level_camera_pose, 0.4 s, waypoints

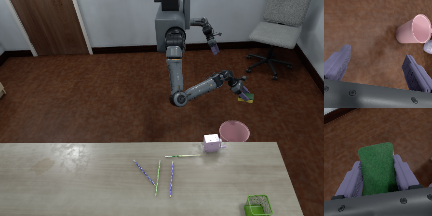R 497 1102 1206, 69 67 -28, -37 0 -93, 54. L 405 1156 1861, 38 79 -48, -38 -33 -86, 94. Base. Camera 1768, -5 70 72, 100 7 0
R624775551569567472463500407054 L601789715538579452462467414094 B500500500

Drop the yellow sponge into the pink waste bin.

R623795553569569476467499405053
